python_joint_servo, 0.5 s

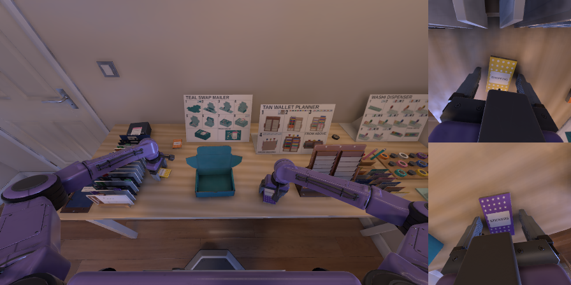R joints 63 66 88 111 -87 -83 88, 424 -281 16, 0 0 -100, -25 -97 0, 84. L joints 74 49 81 82 -75 -81 137, 541 294 15, 0 0 -100, 98 -19 0, 79. Torso joints 799. Base. Head 0 48. Camera 129 0 714, 67 0 -74, 0 -100 0
right.servo_j([1.108, 1.146, 1.536, 1.941, -1.514, -1.450, 1.536])
right.gripper.move(0.084)
left.servo_j([1.294, 0.861, 1.419, 1.429, -1.304, -1.410, 2.394])
left.gripper.move(0.079)
torso.move(0.799)
base.move(0.000, 0.000, 0.000)
head.move(0.000, 0.836)

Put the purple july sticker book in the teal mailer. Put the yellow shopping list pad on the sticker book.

right.servo_j([1.107, 1.147, 1.534, 1.942, -1.517, -1.447, 1.537])
right.gripper.move(0.059)
left.servo_j([1.293, 0.863, 1.417, 1.432, -1.306, -1.407, 2.395])
left.gripper.move(0.052)
head.move(-0.001, 0.835)
